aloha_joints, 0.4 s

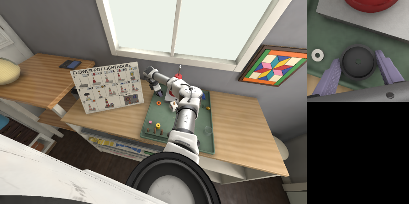R joints 9 80 -101 63 -113 84 114, 866 184 25, 20 -29 -94, -82 -58 0, 58. Torso joints 671. Base. Camera 242 24 697, 60 20 -78, 32 -95 0
[0.154, 1.400, -1.760, 1.099, -1.977, 1.464, 1.987, 0.53, 0.671, 0.000, 0.000, 0.000]

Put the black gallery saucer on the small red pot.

[0.163, 1.417, -1.753, 1.118, -1.968, 1.480, 1.988, 0.43, 0.671, 0.000, 0.000, 0.000]
